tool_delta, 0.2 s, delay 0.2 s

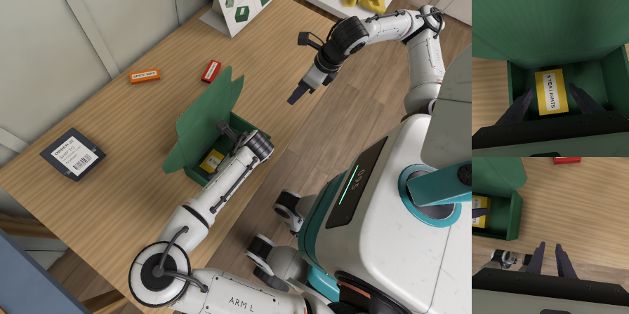R 245 595 474, -15 98 10, 56 0 83, 28. L 12 696 267, -29 94 19, 55 0 83, 96. Base. Camera 743, 8 92 39, 100 -9 0

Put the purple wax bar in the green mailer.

R489548485500491500500 L524470432501500499487 B500500500
